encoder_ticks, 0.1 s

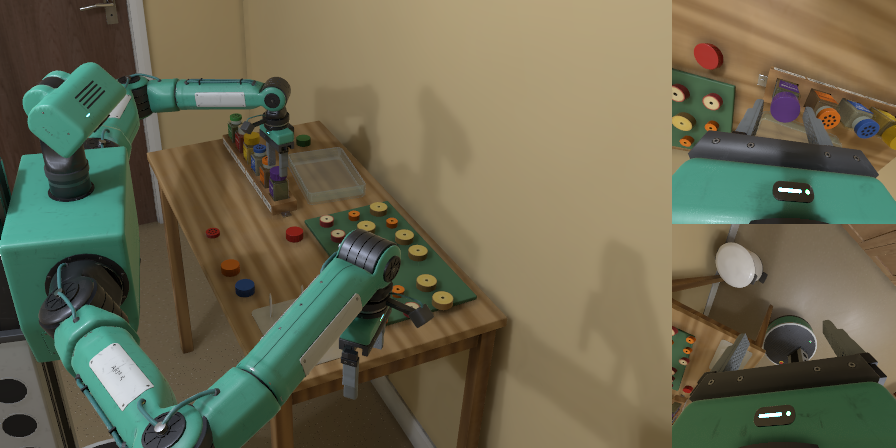R joints 115 69 -94 108 -75 105 -106, 502 -401 285, 0 0 -100, -56 -83 0, 110. L joints 73 82 -69 102 89 -94 -142, 497 540 126, -1 0 -100, -31 95 0, 59. Torso joints 564. Base. Camera 263 -1279 1154, 18 81 -55, 98 -21 1
3359,2836,976,3276,1193,3248,844,110,2879,2985,1258,3211,3058,974,430,59,564,0,0,2048

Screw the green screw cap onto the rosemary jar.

3359,2837,976,3276,1193,3248,844,110,2893,2982,1280,3287,3077,939,429,59,564,0,0,2048
